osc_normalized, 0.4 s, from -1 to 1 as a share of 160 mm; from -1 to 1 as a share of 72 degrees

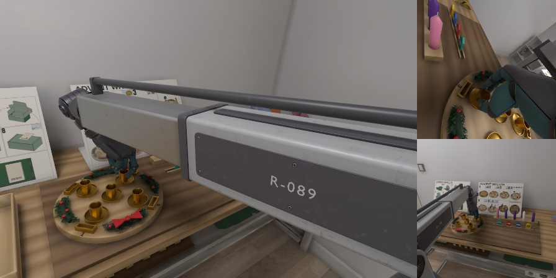R 751 135 71, 1 0 -100, -68 -73 -1, 22, tips 15 29 122, 24 66 123, 6 67 123, -8 28 65, -17 31 56. Base. Camera 126 279 493, 73 -53 -43, -54 -84 10

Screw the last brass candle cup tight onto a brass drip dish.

[-0.002, 0.004, 0.001, 0.005, -0.001, 0.086, 0.45, -0.001, -0.050, 0.011, 0.007, 0.045, 0.007, -0.004, 0.034, 0.008, 0.001, 0.003, 0.006, 0.000, 0.000, 0.000, 0.000, 0.000, 0.000]
